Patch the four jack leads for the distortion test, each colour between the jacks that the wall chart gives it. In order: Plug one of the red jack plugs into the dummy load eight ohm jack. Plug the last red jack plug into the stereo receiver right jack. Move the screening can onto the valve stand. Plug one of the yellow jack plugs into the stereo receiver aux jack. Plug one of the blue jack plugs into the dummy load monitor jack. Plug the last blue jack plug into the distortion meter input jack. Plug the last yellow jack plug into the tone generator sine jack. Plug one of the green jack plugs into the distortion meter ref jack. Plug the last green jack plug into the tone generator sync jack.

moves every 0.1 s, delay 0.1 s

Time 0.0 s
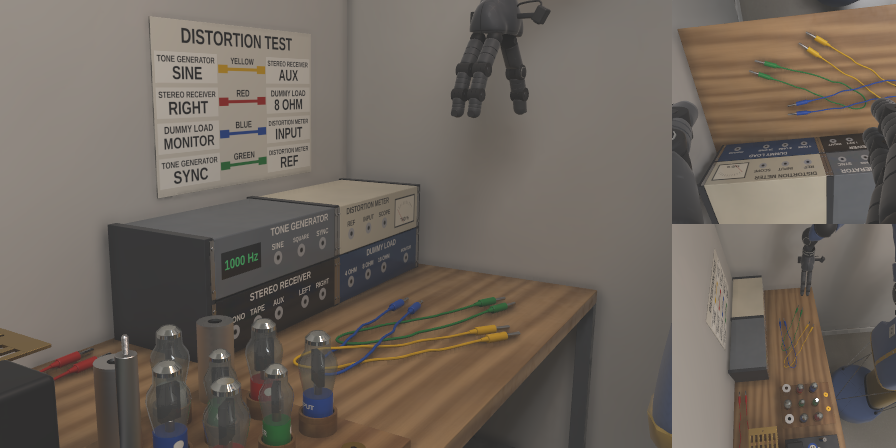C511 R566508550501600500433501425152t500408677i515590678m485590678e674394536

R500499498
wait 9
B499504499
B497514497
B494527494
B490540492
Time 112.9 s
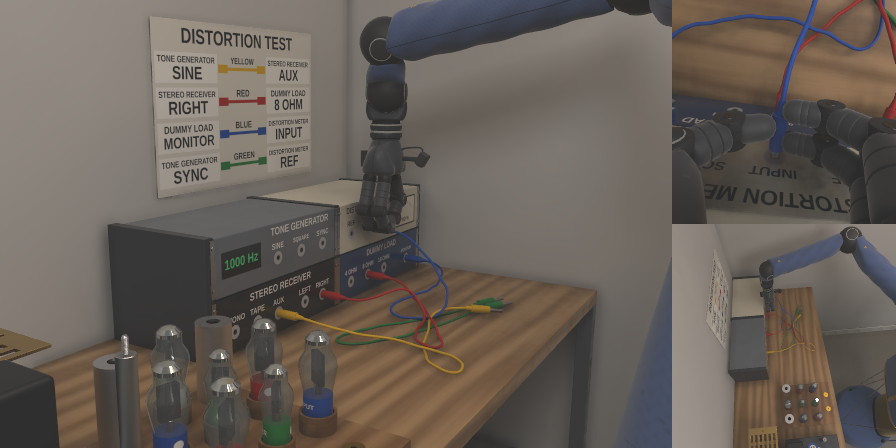C511 R524570583500600500452500412005t500481659i515509661m485509661e616456529

Rt500494499i500513499m500511499
Rt500498499i500514499m500509499
R500498498t500501499i500509499m500506499
Ri500502501
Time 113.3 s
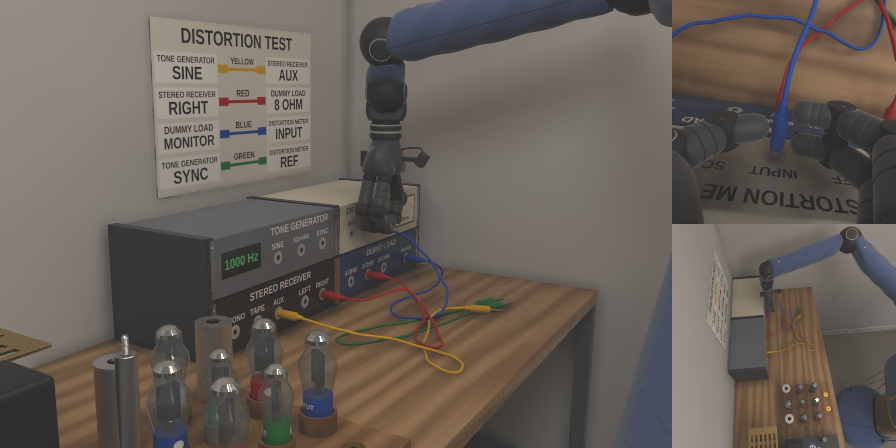C511 R524570583500600501452500412020t500476659i515519659m485518660e616456529

Rt500502500
R502501499501502502500
R504503499502503503500i500499500
R504502499501502502500
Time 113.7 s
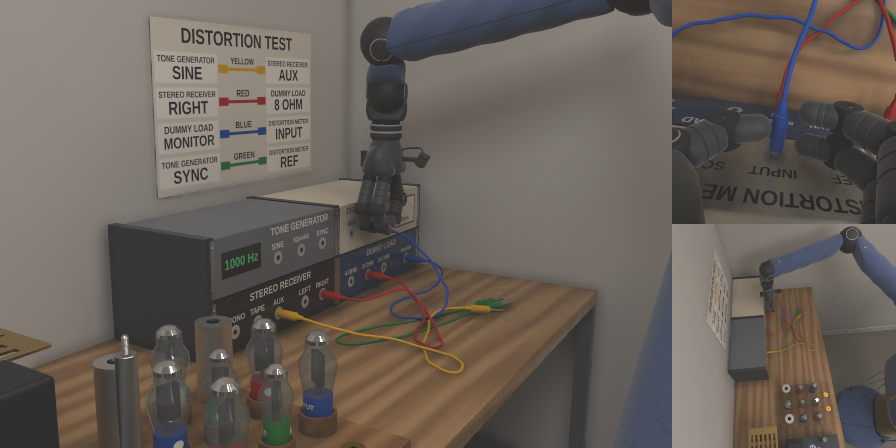C511 R524570583499600501451501413020t500478658i515521660m485520660e618456529

R501499499500501501500
R499498498
hold
hold
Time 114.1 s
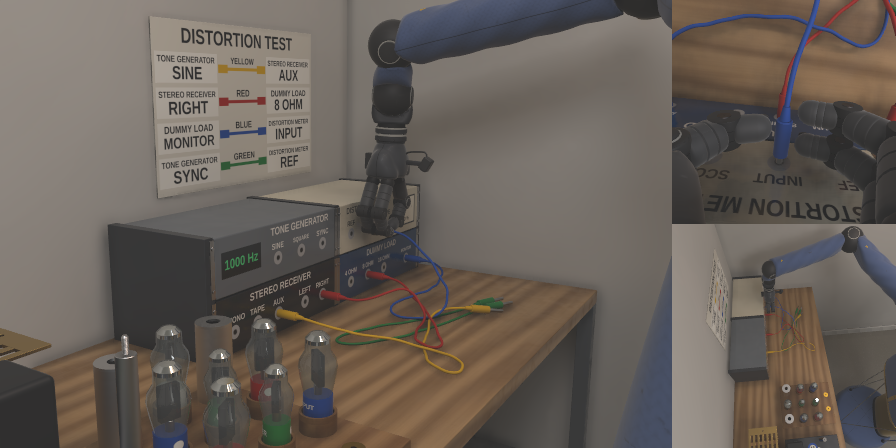C511 R525571583497600502449500414020t500478658i515521660m485520660e620457530

hold
Rt500505500i500495500m500495500
hold
Ri500495500m500495500
Rt500503500i500495500m500495500
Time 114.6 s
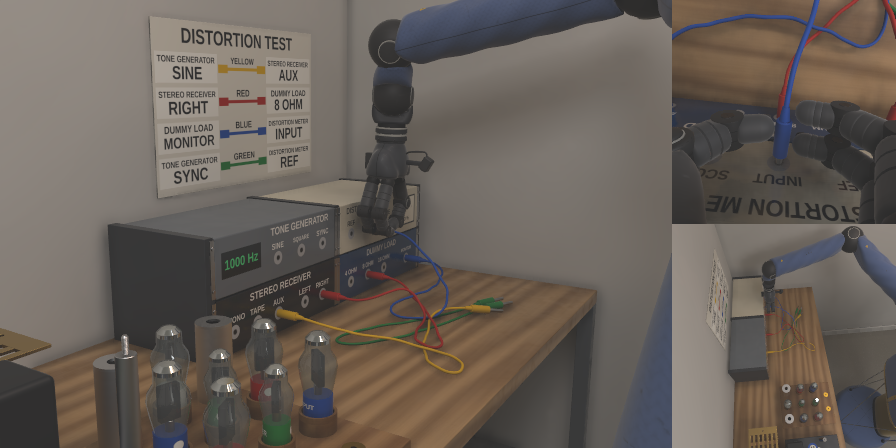C511 R525571583497600502449500414013t500482658i515517660m485517660e621457530

Rt500498500i500495500m500495500
Ri500495500m500499500
Ri500495500m500501500
Ri500498500
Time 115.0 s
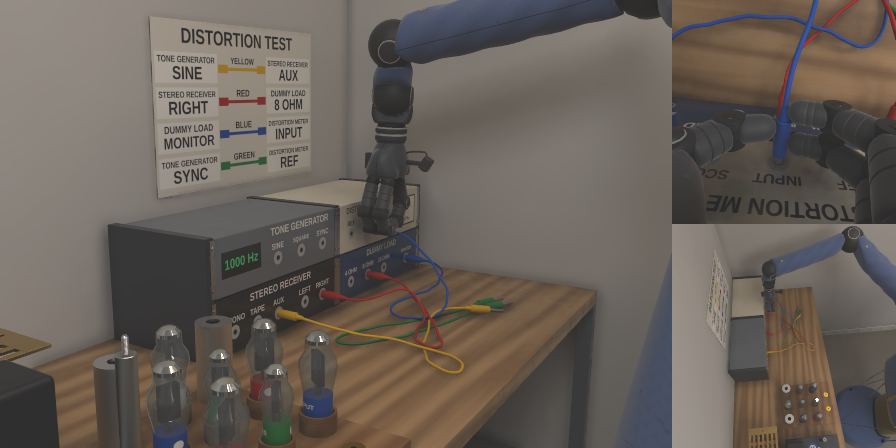C511 R525571583497600502449500414009t500481659i515512661m485514660e621457530

Rt500509496i500494496m500493497
Rt500517491i500488492m500486493
Rt500521487i500483489m500481490
Rt500518490i500485491m500484492
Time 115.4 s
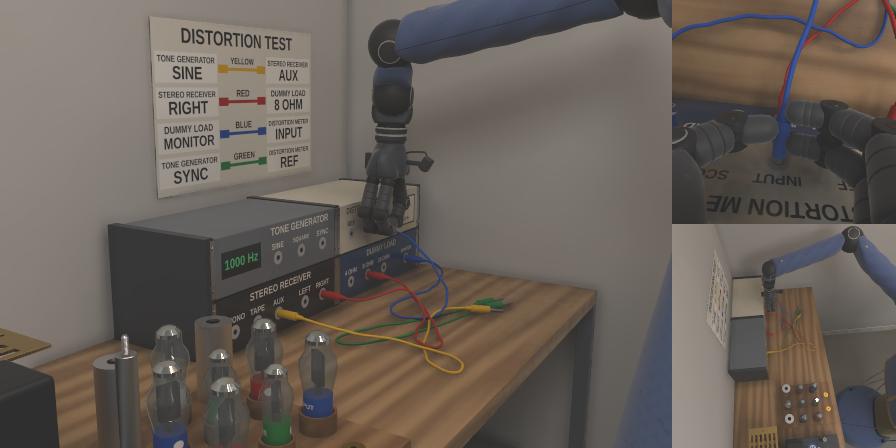C511 R525571583497600502449500414004t500485657i515510660m485512659e621457530

Rt500515491i500486492m500486493
Rt500515492i500487493m500487493
Rt500513493i500489494m500488494
Rt500511494i500490495m500490495
Rt500508496i500492496m500492496
R498499500t500506497i500494497m500494497
R495498501t500504498i500496498m500495498
R493498503t500503499m500496499
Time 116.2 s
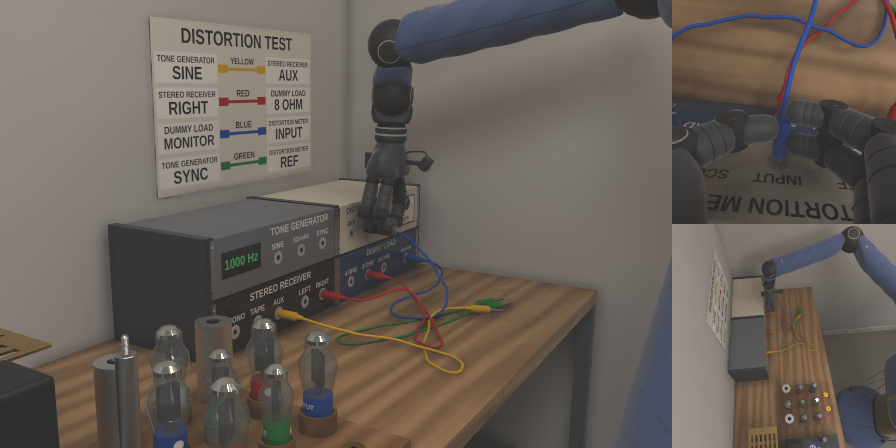C511 R525571583497600502449500414004t500484658i515510660m485512660e620457530

R491499504
R489500505
R487499507
R489500506t500505498i500494497m500495498
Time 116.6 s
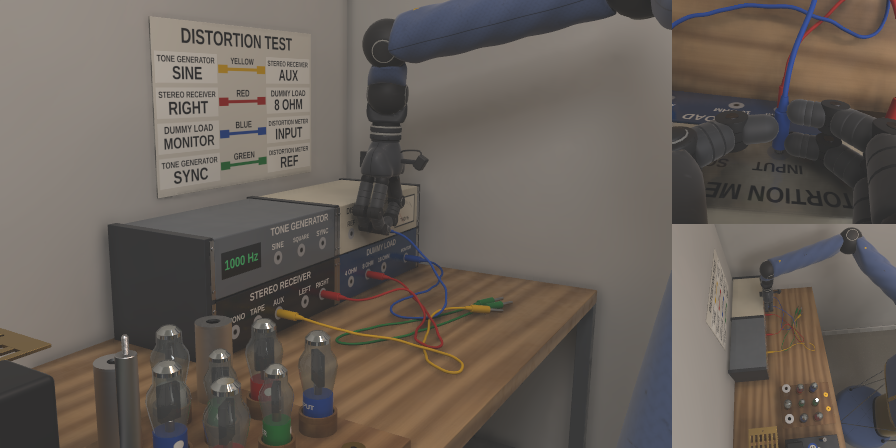C511 R522570585497600502449500414005t500484658i515512661m485511660e617457530

R493500503i500493497
R497500502
R501500499t500506497
R503500497t500507497i500492496m500494497
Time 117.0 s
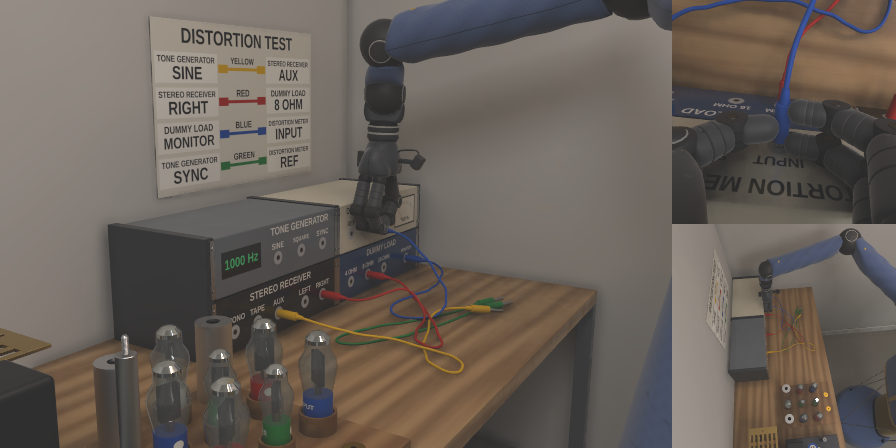C511 R522570585497600502450500413005t500484658i515512661m485511660e615458530

R503500497
hold
Rt500508496i500491496m500494497
hold
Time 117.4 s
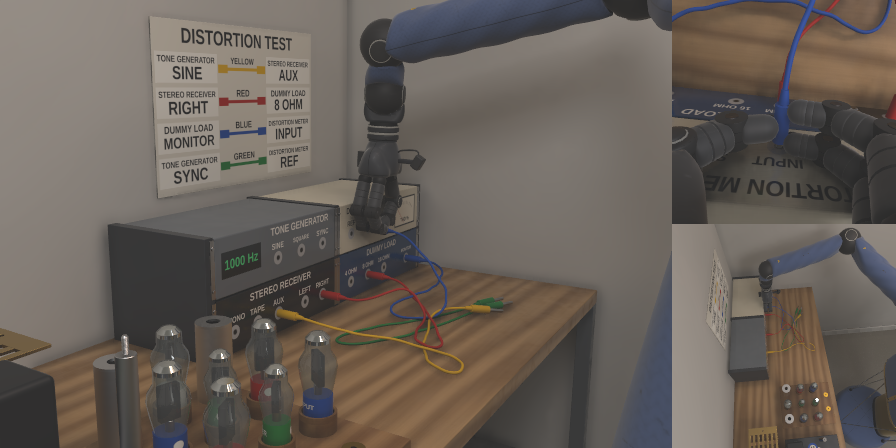C511 R522570585497600502450500414005t500484658i515512661m485511660e616457530

R500500498499500499500t500505498i500495498m500497498
R499498499499499497500t500500499i500500501m500500501
R500498499499499498500t500498500i500502500m500502500e486499499
R503499497500500500500t500497500i500503500m500503500
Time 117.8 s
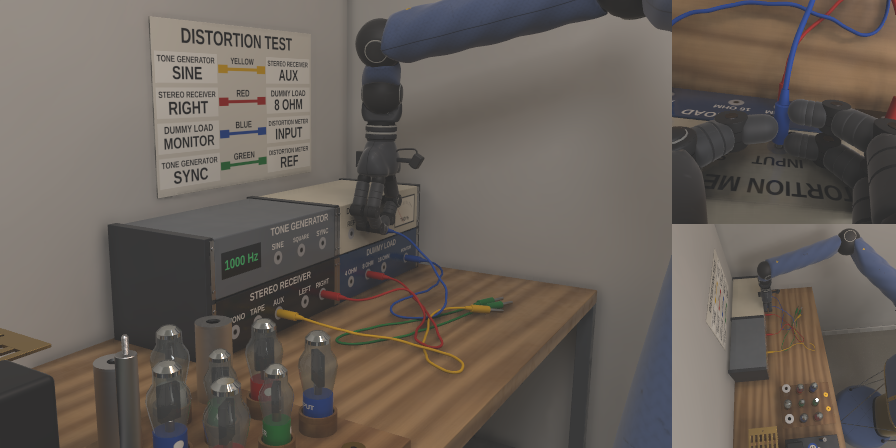C511 R522570585499600501450500413006t500483658i515513661m485511660e614457529

R508500495501501501500t500496500i500504499m500504500
R510501495501501502500t500494500i500507499m500508500
R507500495t500497500m500508500
Rt500499500i500504500
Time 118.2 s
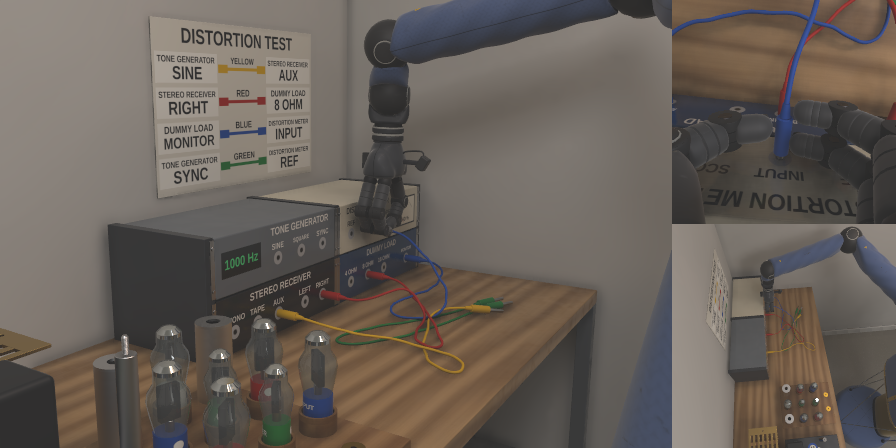C511 R524571584498600502450500414015t500479658i515517660m485516660e618457530

Rt500501500i500501500m500502500
hold
Rm500499500
Rt500506500i500495500m500495500
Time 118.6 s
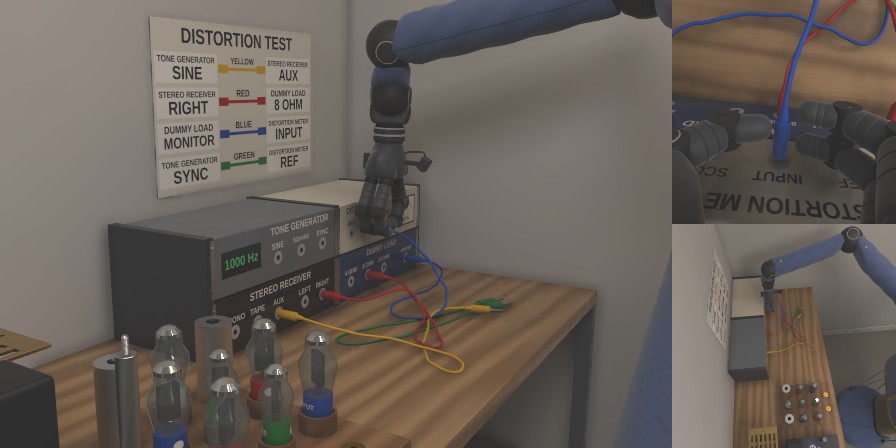C511 R525571584497600502450500414020t500478658i515520660m485521660e619457530

Rt500505500
Ri500495500m500495500
Rt500503500i500495500m500495500
Rt500498500i500495500m500495500
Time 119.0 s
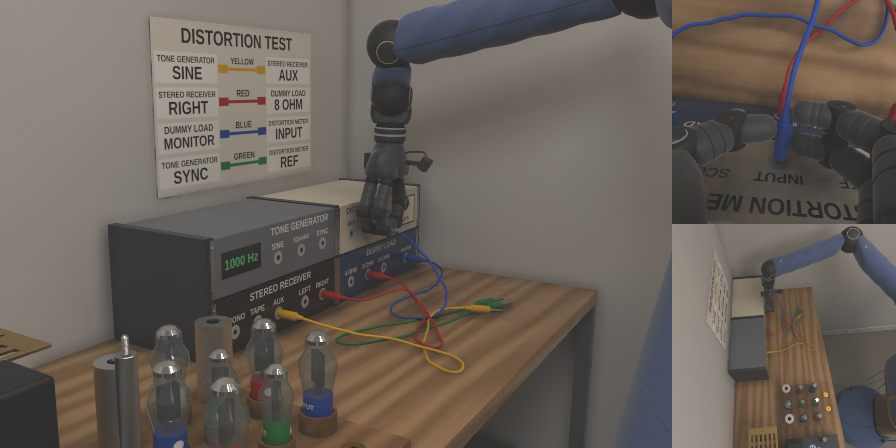C511 R525571584497600502450500414011t500483658i515516660m485516660e620457530

Ri500495500m500499500
Rt500499500i500499500
R500498499t500509496i500495496m500494496
Rt500517491i500489493m500487493
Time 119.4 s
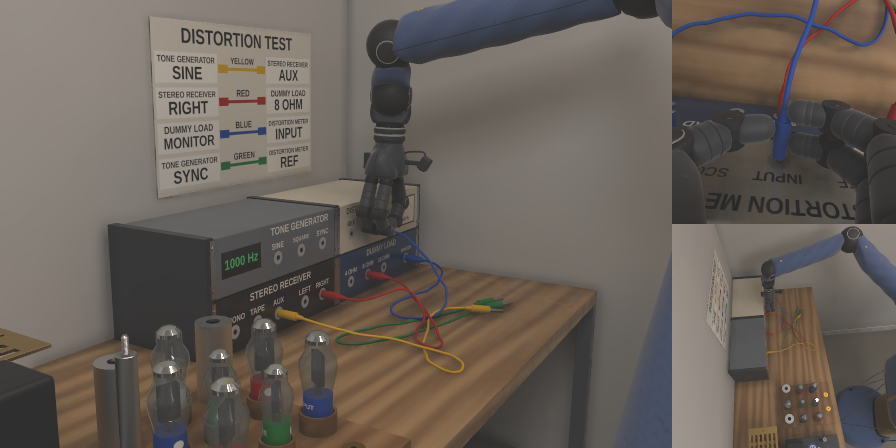C511 R525571584497600502450500414009t500481659i515512661m485514660e619457530

Rt500521487i500483490m500482490
Rt500518489i500485491m500484491
Rt500515491i500487493m500486493
Rt500513492i500489494m500488494
Rt500511494i500491495m500489495
Rt500509495i500492496m500491496
Rt500507496i500494497m500493497
R501499498t500505498i500496498m500495498
R499498499t500502499i500497499m500496499
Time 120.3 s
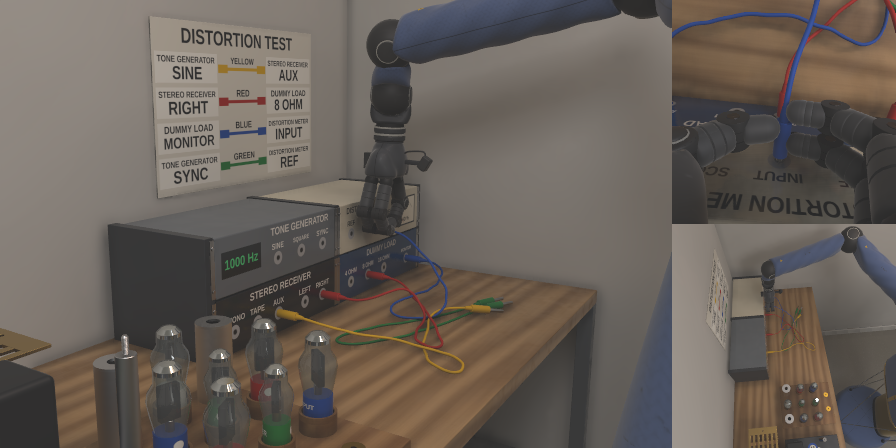C511 R525571584497600502450500414004t500485658i515511660m485513660e619457530

R496497501
R494497501t500503499
R494499500
R495501501
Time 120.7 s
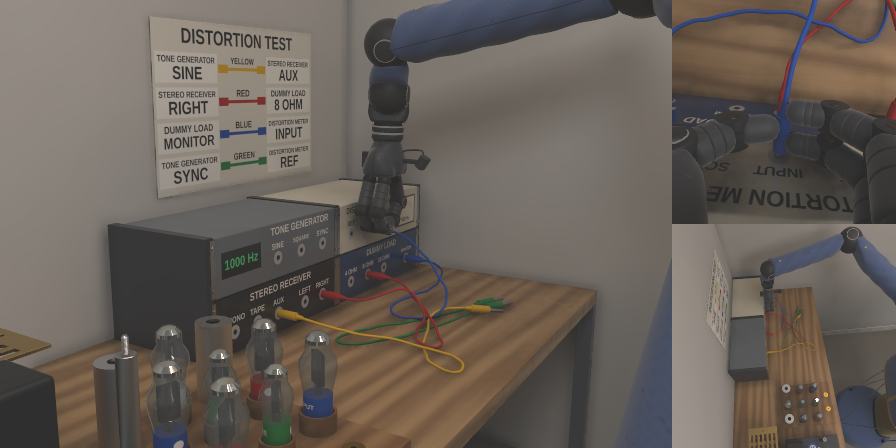C511 R524570584497600502450500414004t500484658i515511660m485512660e618457530

R495501503
R494501504t500504498m500496498
R494500506
R492499506
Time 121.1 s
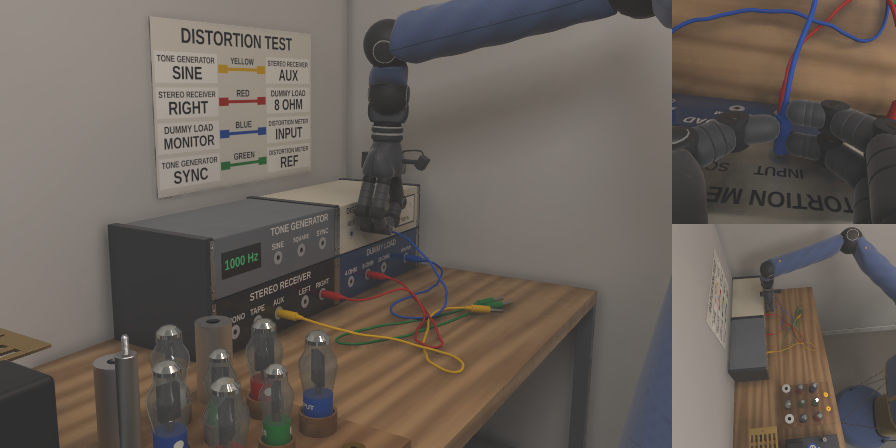C511 R524571584498600501450500414004t500485658i515511660m485513660e617457530

R491499505
R490499504t500504498i500495498
R490499504
R491500504t500505498i500494498m500494497
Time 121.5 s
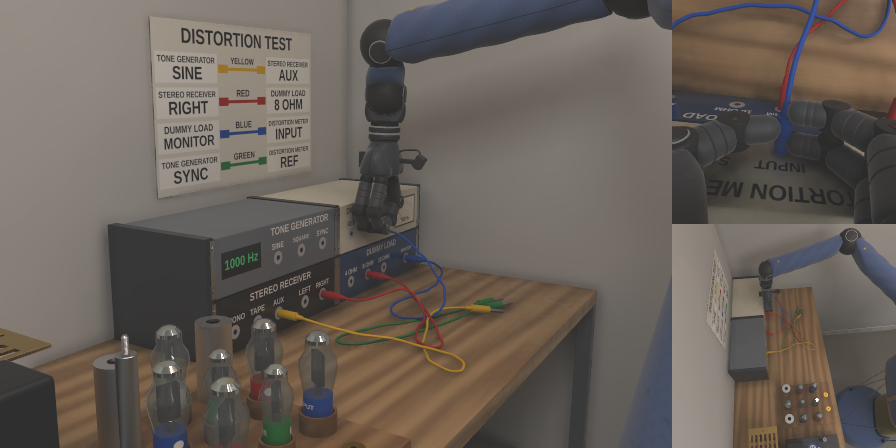C511 R523571585498600501450500414004t500485657i515512660m485513660e615457530

R491500504501500501500
R493500503
R498500500t500506497i500493497m500493497
R500500498
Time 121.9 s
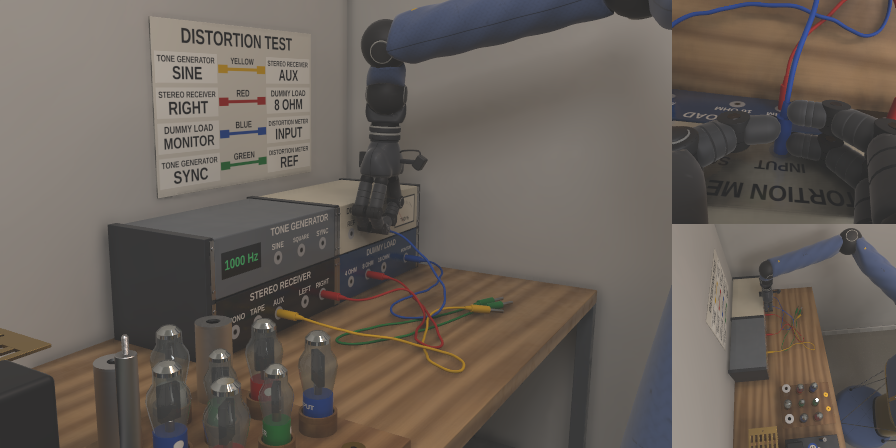C511 R523571585497600502450500414004t500485658i515512660m485513660e615458530

Rt500507497i500492497m500492497
hold
Rt500509496i500492497m500492496
hold
Rt500508496i500494497m500493497
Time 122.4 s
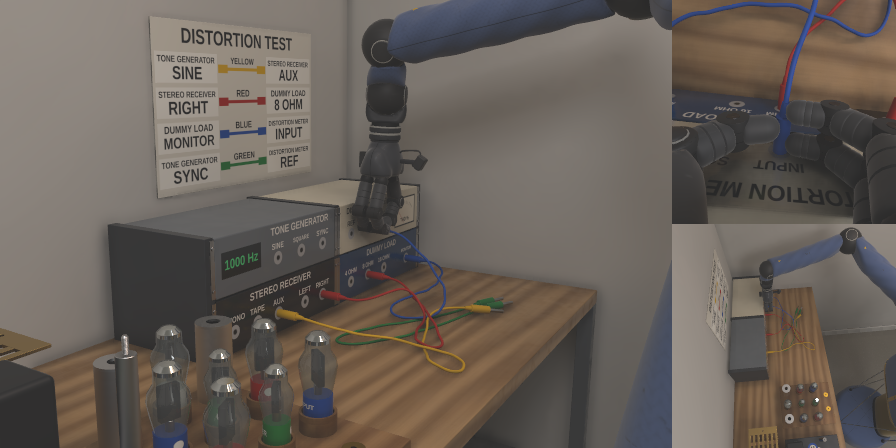C511 R523571585497600502450500414004t500485658i515511660m485512660e617457530

Rt500501498i500501498m500500498
Rt500494501i500509500m500507500
Rt500491502i500511501m500510500
Rt500491503i500511502m500510501
Rt500495501i500505501m500505501
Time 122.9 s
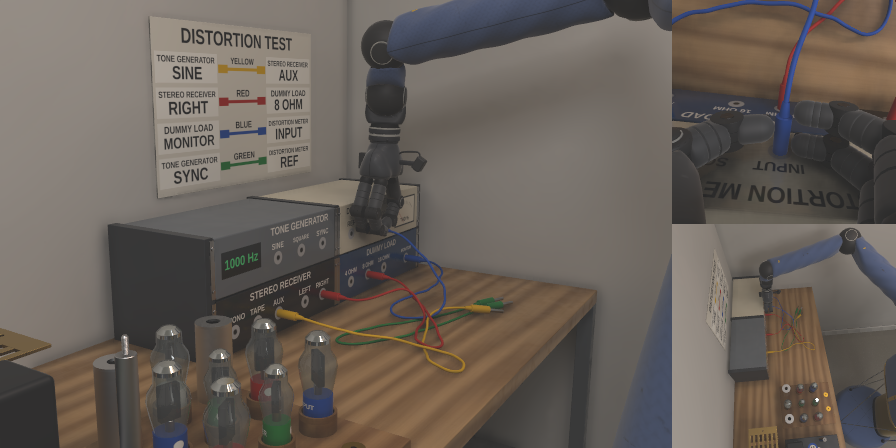C511 R522571585497600502450500414018t500479659i515519660m485519660e617458530

Rt500499499
hold
hold
R500498499
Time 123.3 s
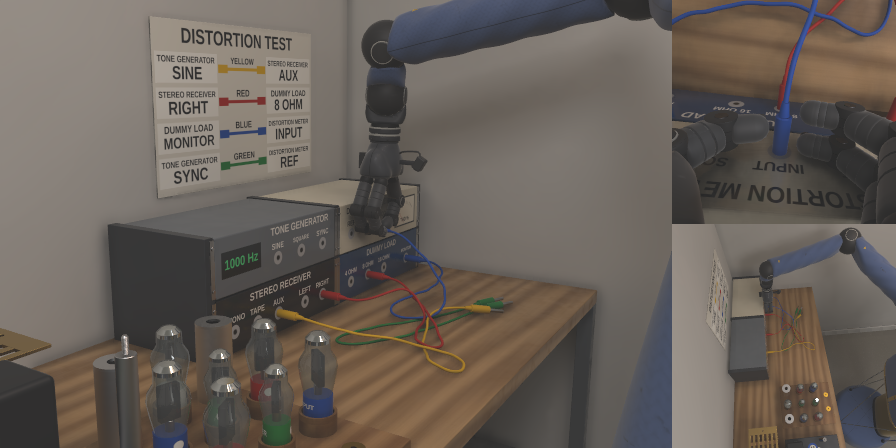C511 R522571585497600502450500414023t500476658i515522660m485522660e617457530

R501495498
R503489496500501499500
R507486494500506500500
R512487490500513500500e512498500
R518492487500521500500e517501501
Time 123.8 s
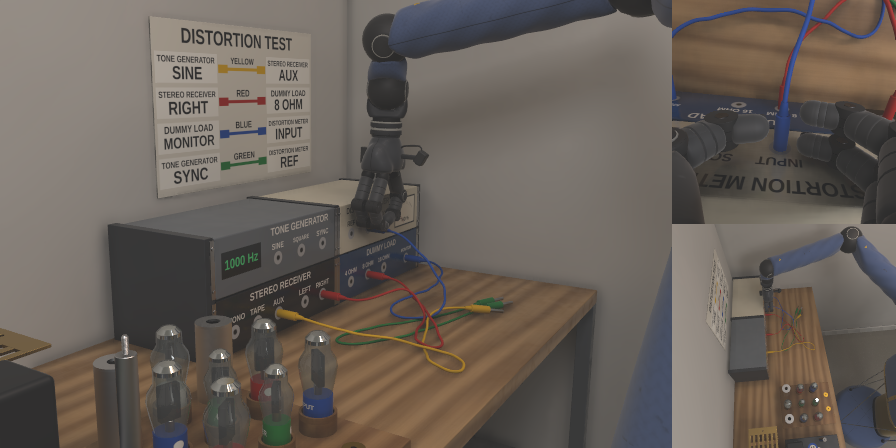C511 R524568584497600502446500416023t500476658i515522660m485522660e619456530

R521496485500529500500e521505502
R523502484499533500500e522511503
R521504484499533500500e522511502
R521506484499534500500e518504500
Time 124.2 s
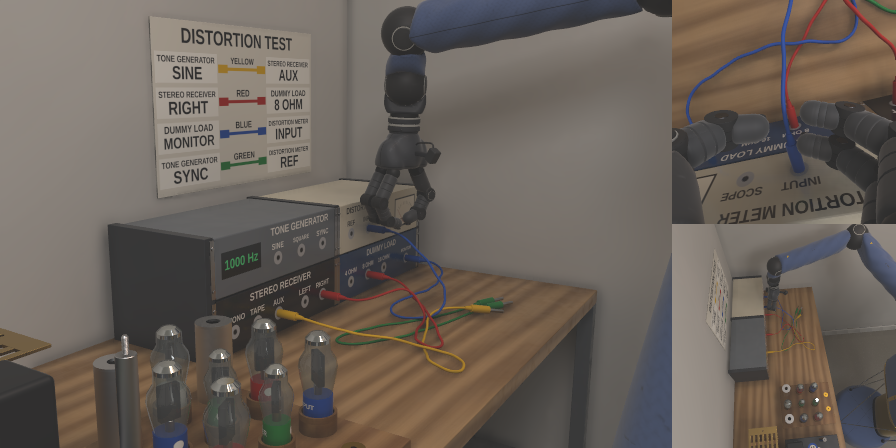C511 R532566578498600503418500443023t500476658i515522660m485522660e630457530

R521505484499534500500e516500499
R522506483499534500500e517505500
R522506484499534500500e520511501
R522506484499534500500e520513501
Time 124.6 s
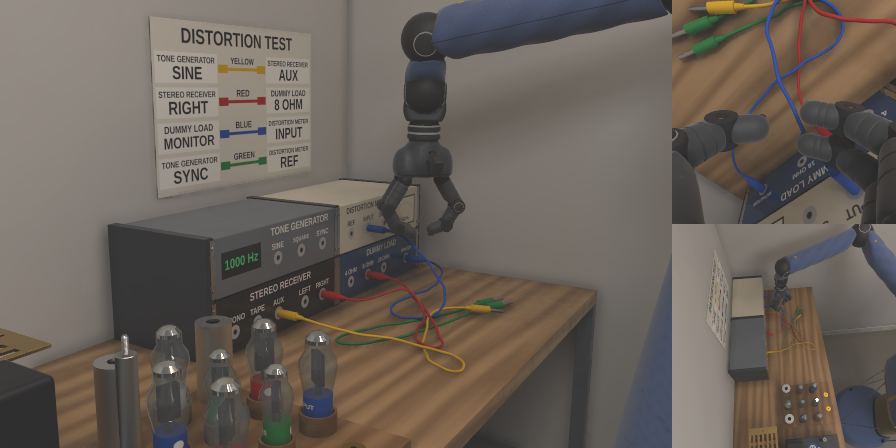C511 R541569573500600503401500485023t500476658i515522660m485522660e640458529

R521506484499534500500e521512500
R521507484499534500500e522510499
R521506484499534500500e519502497
R522506484499534500500e520501496
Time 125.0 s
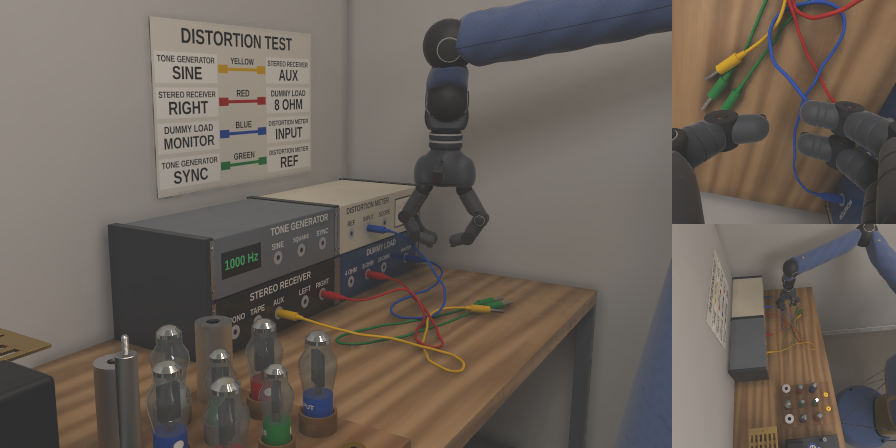C511 R550573566501600502407500536023t500476658i515522660m485522660e650462529

R521506484500534501500e522508497
R522507484500534501500e524512497
R522506484499533501500e522514497
R519505486499530500500e521512497
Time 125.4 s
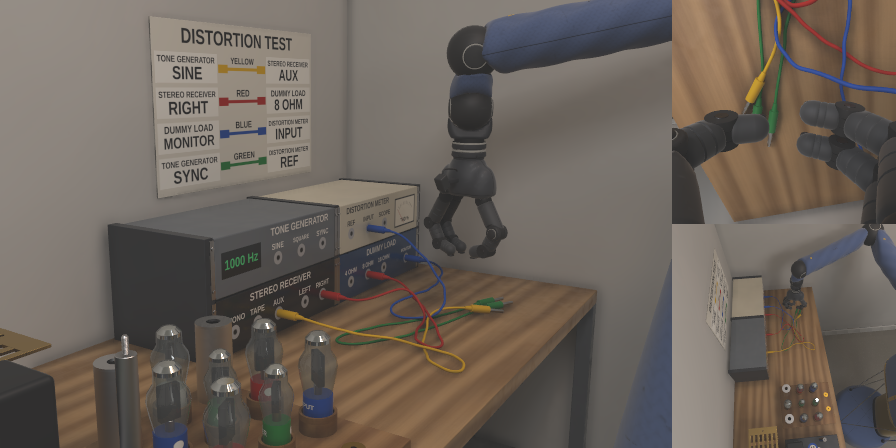C511 R561576559500600501441499581023t500476658i515522660m485522660e660464527

R516504488499526500500e517510497
R512503490500520500500e515507497
R509502493500514500500
R505500495500508500500
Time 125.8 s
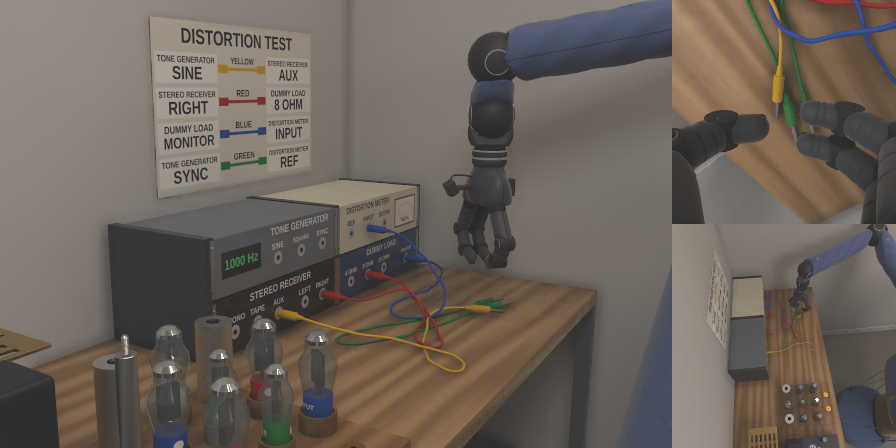C511 R568579554500600501477500597023t500476658i515522660m485522660e668467525

hold
hold
hold
R491513496499499500500
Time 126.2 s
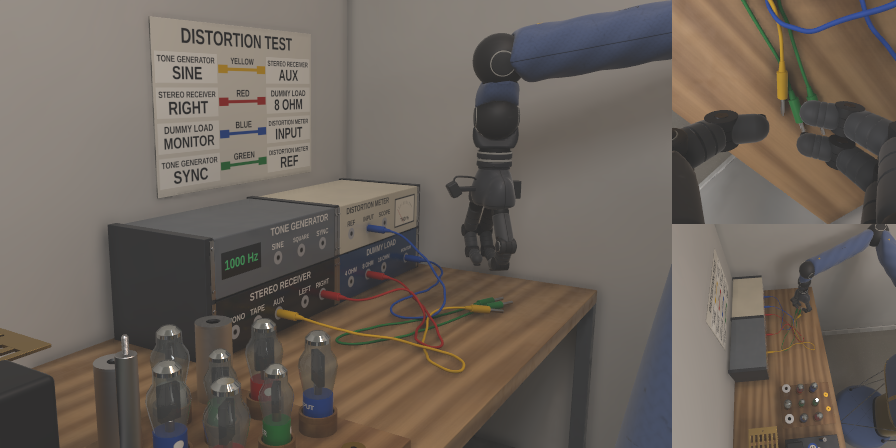C511 R569579553500600500484500599023t500476658i515522660m485522660e670468525

R484527494499498501500
R482533494500497500500
R484530494500496500500e482508507
R488525494500496501500
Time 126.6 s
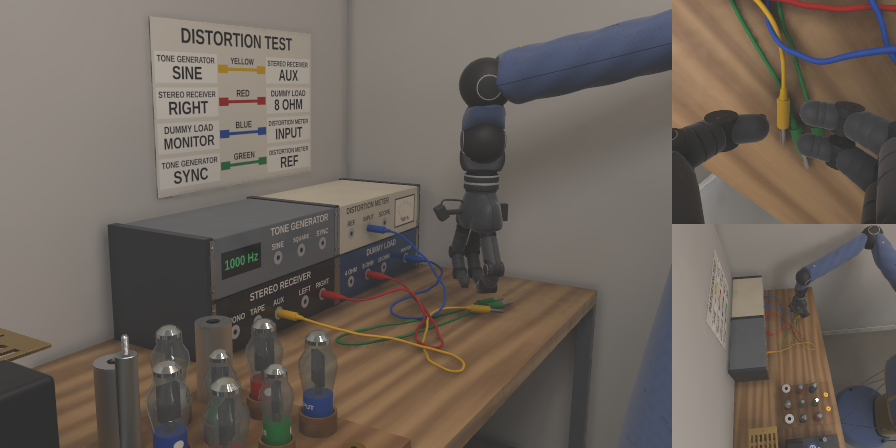C511 R564589552500600499482501598023t500476658i515522660m485522660e663471528

R493519496501497501500
R498513497
R499507498
R501503495
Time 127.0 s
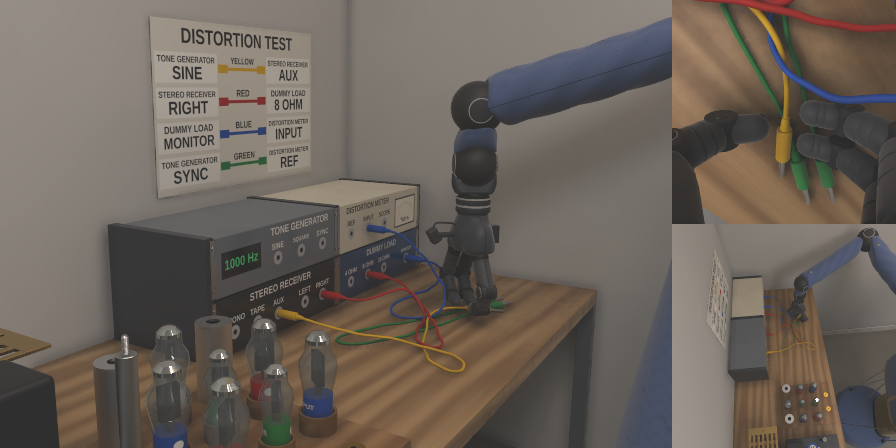C511 R560599550500600500477500597023t500476658i515522660m485522660e659474529

R502500492
R502498489500501500500
R503498488500502500500
R503498488500502500500
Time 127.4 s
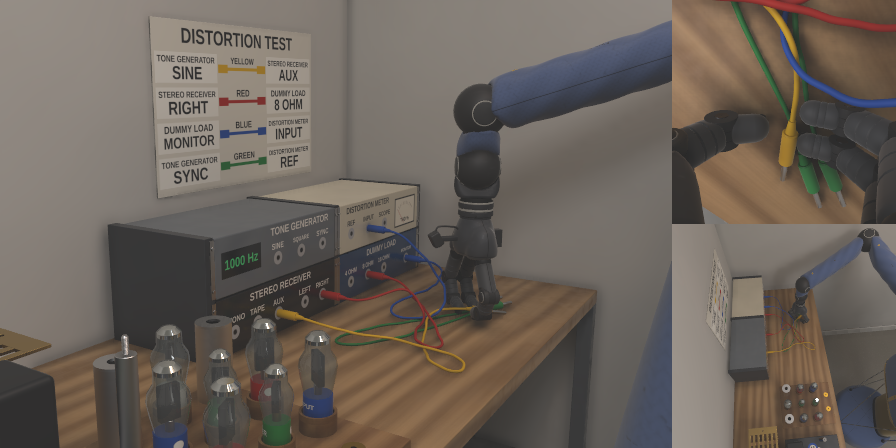C511 R561600547500600500479500598023t500476658i515522660m485522660e660475529

R503498487500502500500
R502499488500502500500m500499499e504499499
R502499491500502500500
R503499496
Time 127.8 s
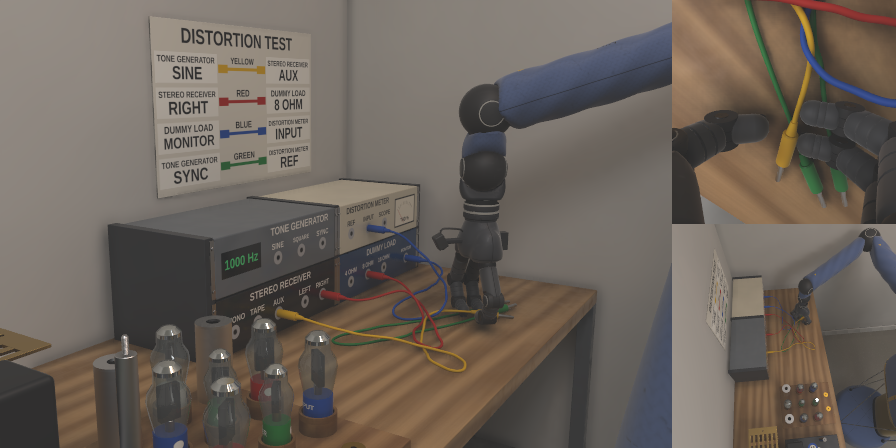C511 R562600543500600500482500598023t500476658i515522660m485522660e662475529

R504501500
R504503502
R503503501
R502501500m500501501
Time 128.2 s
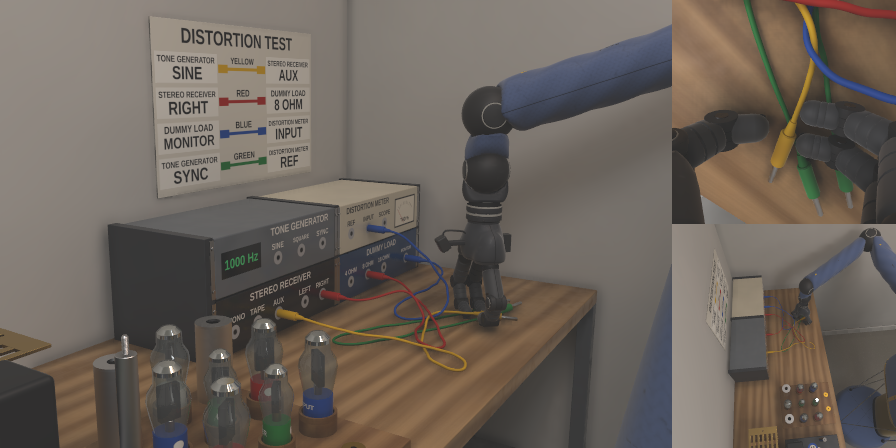C511 R564601543500600500482500598023t500476658i515522660m485521659e663475528

hold
Rt500500501
hold
hold
R500498500t500500501
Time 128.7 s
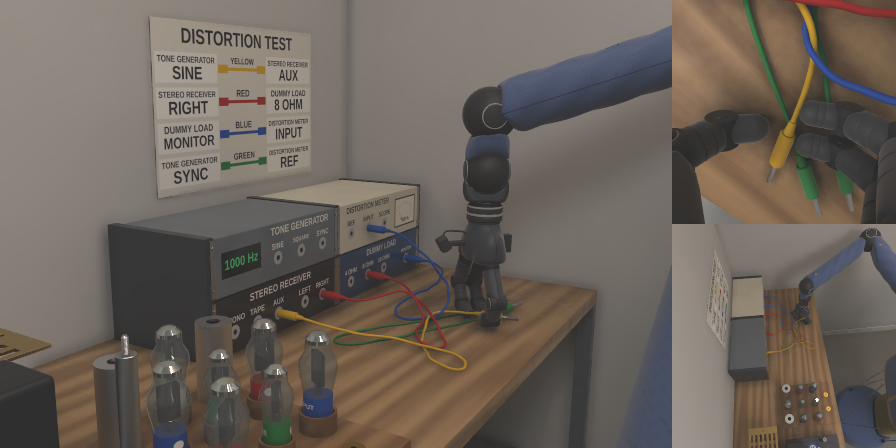C511 R564601543500600500482500598023t500476658i515522660m485522660e663476528

R500495502
R499493501m500501501
R499492498
R500494494m500500499
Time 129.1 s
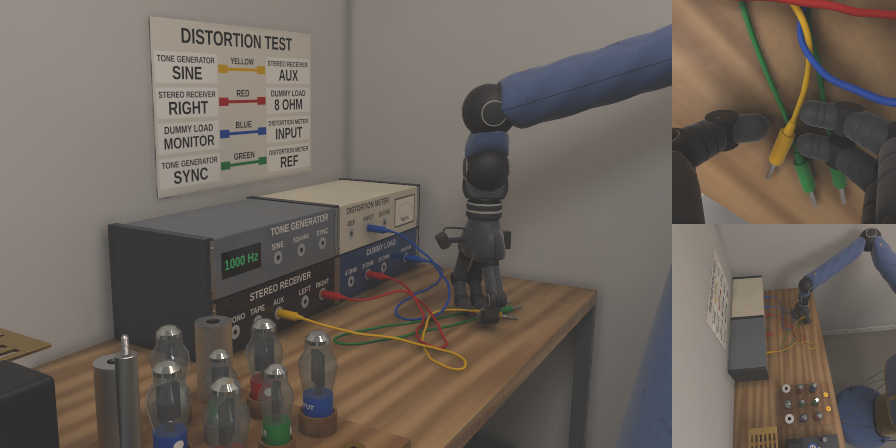C511 R564600544500600500482500598023t500476659i515522660m485522661e663475528

R501496490
R502498487
R502499487t500500499
R502500487m500500501
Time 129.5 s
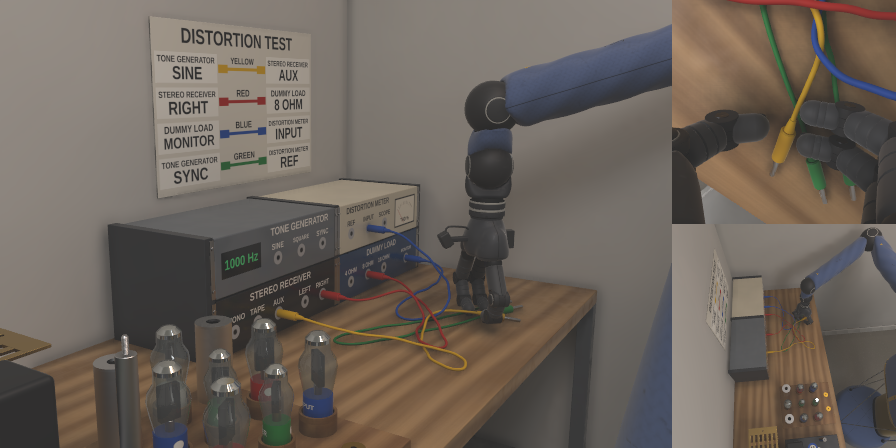C511 R564599541500600500482500598023t500476659i515522660m485522660e664475528

R502501487
R501502488
R501502491
R500501496
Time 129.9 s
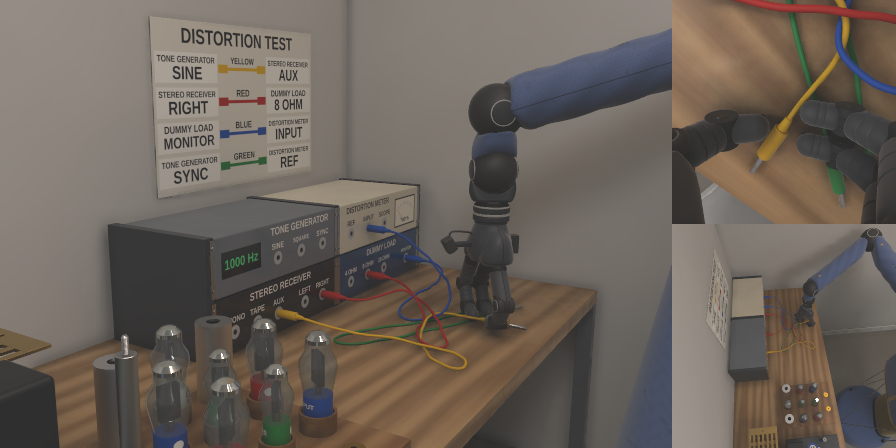C511 R565600535500600500482500598023t500476658i515522660m485522660e665476528

R500501500e500498500
Re500498500
R500499500
hold
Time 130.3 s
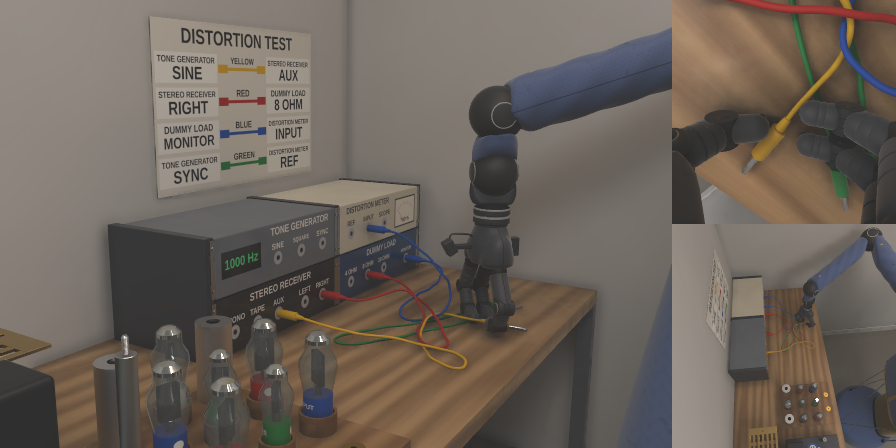C511 R565601535500600500482500598023t500476658i515522660m485522660e665475528

R500499499
hold
hold
hold
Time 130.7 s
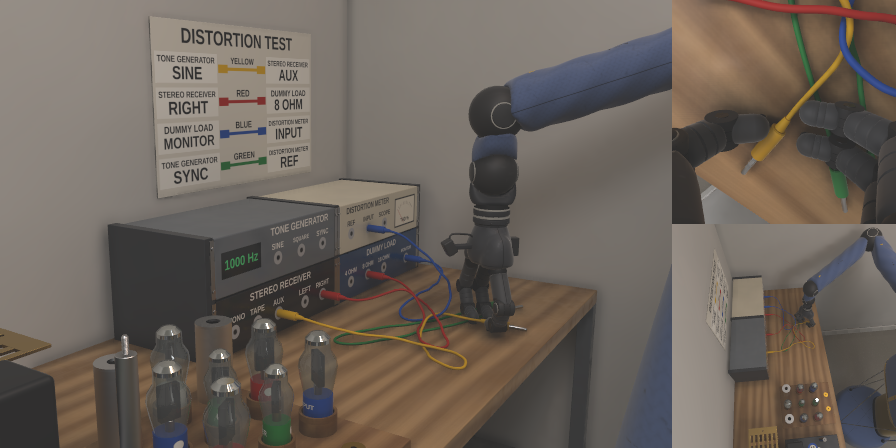C511 R565601536500600500482500598023t500476658i515522660m485522660e665475528

R502499497i500501500
R504499496
R506500495
R506501496
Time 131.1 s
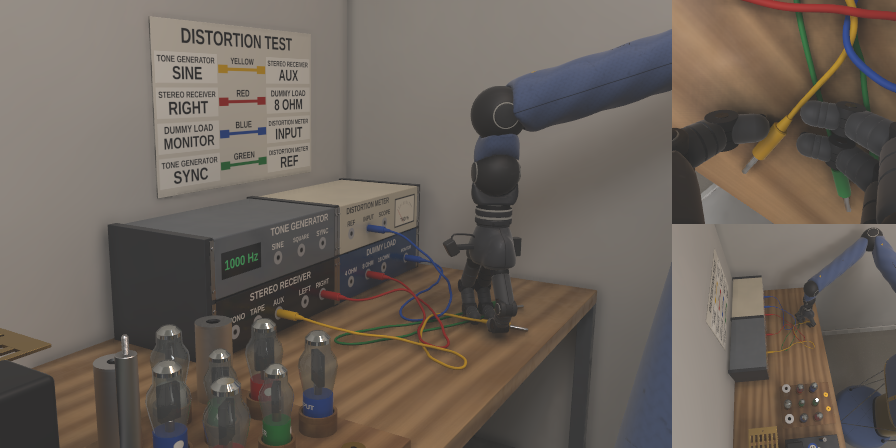C511 R566601535500600500482500598023t500476658i515523660m485522660e666476528

R504501497
hold
Ri500499500
hold
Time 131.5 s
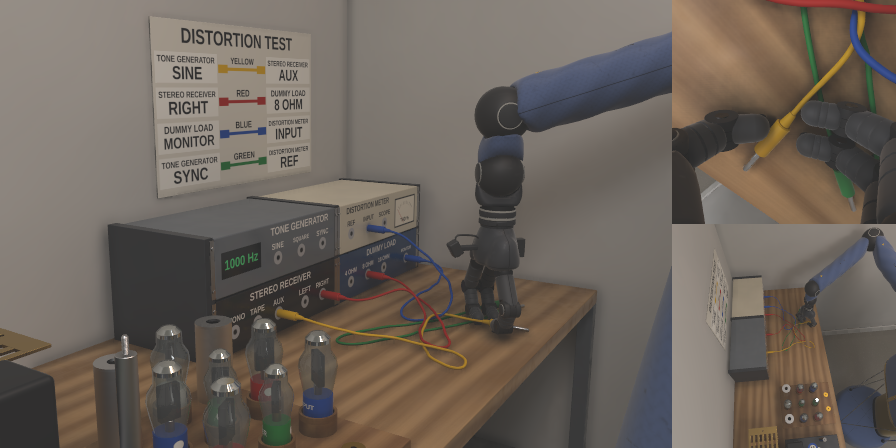C511 R567601534500600500482500598023t500476658i515523660m485522660e667476527

Rt500504500i500496500m500496500
Rt500505500i500495500m500495500
hold
Rt500503500i500495500m500495500
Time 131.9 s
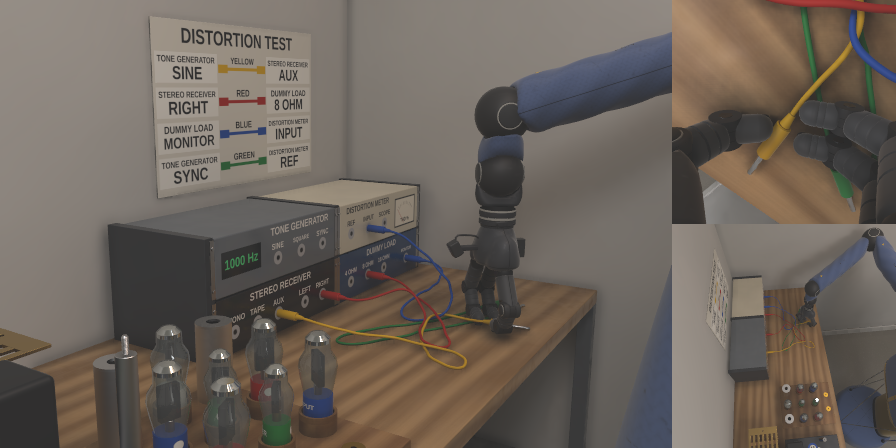C511 R567601535500600500482500598017t500480658i515521660m485519660e667476527

Rt500499500i500495500m500495500
Rt500497500i500495500m500495500
Ri500501500m500495500
Ri500501500m500495500
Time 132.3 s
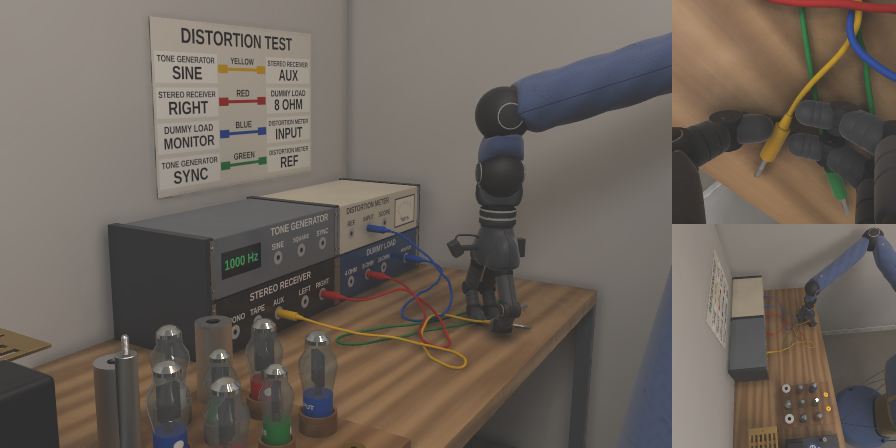C511 R567601535499600500482500598014t500479658i515518660m485514660e667476527

Rm500495500
Rm500495500
Rm500495500
Rm500495500
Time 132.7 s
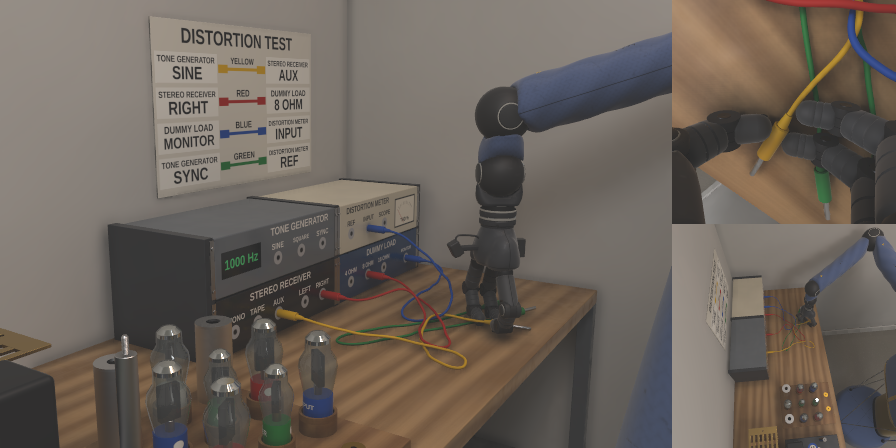C511 R567601534500600500482500598013t500478658i515519660m485509660e667476527

Rt500504499i500498499m500498499
Rt500511496i500493497m500494496
Rt500516492i500489495m500490493
Rt500516492i500488495m500489493
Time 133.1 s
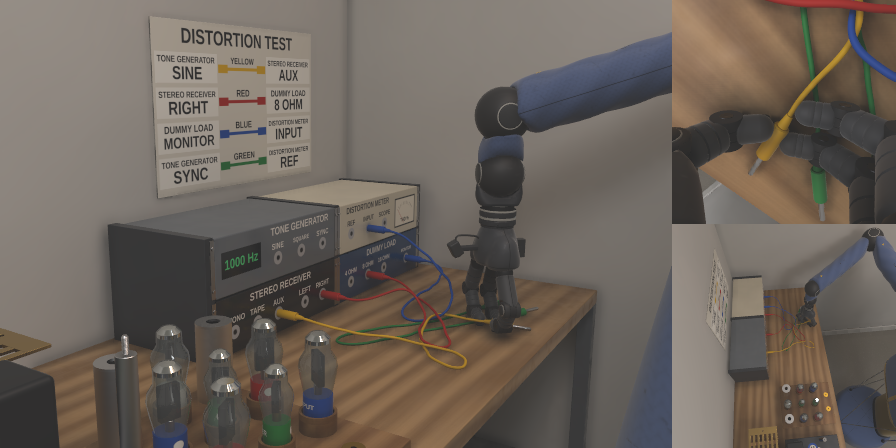C511 R567601534500600500482500598009t500481658i515518659m485507659e667476527

Ri500489495m500488493
hold
Rt500514493i500489496
hold
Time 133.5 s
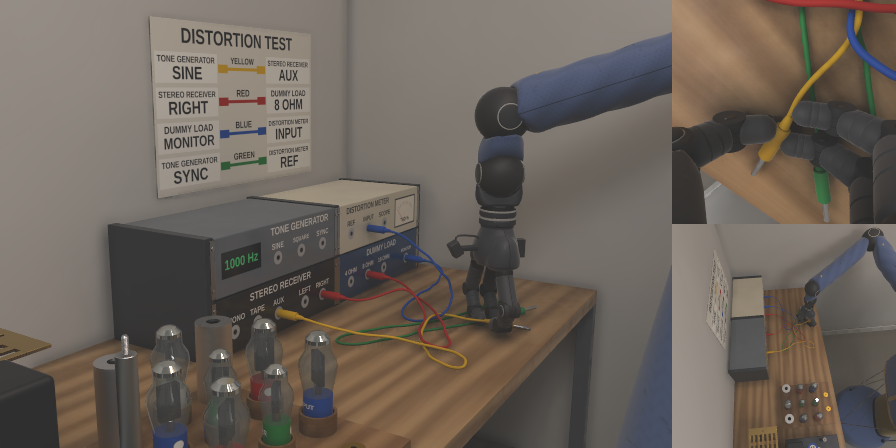C511 R567601534500600500482500598006t500482657i515516658m485508659e667476527

hold
hold
hold
R500498498
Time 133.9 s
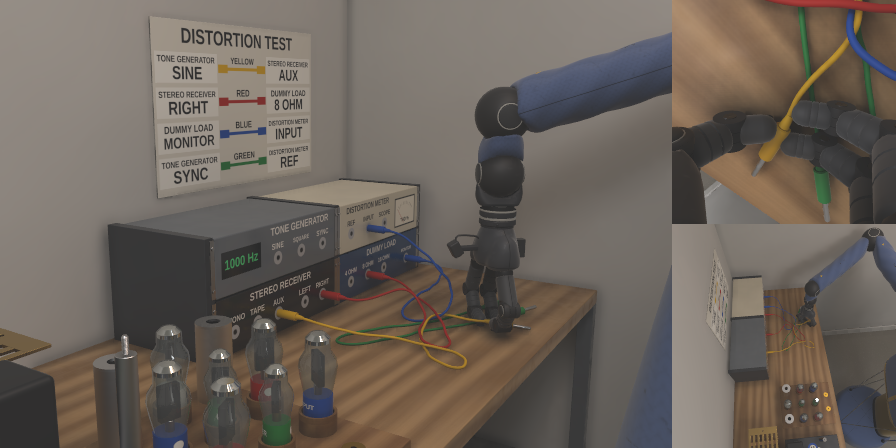C511 R567601534500600500482500598006t500483658i515515659m485508660e667476527

R500496498
R500496498t500515492i500489495m500486493
R500496498
R500495498t500512494i500492496m500488494
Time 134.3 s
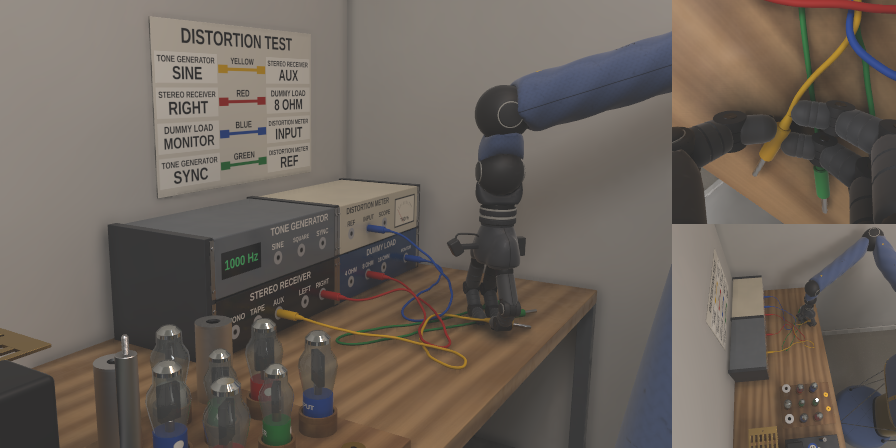C511 R567600534500600500482500598006t500483658i515515659m485508660e668476527

R500494499t500511495i500492497m500489495
R500492499m500488494
R500490499
R500492498
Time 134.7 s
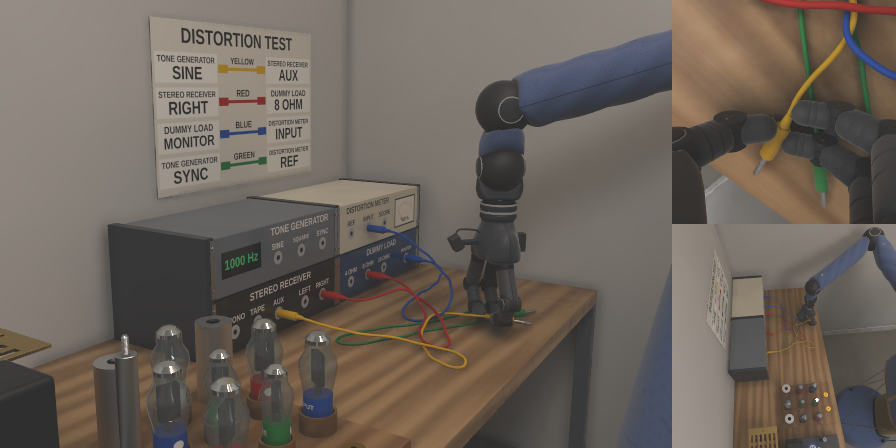C511 R567598534500600500482500598006t500483658i515515660m485508661e668476527

hold
hold
hold
R499493498500498500500
R498486497500494500500
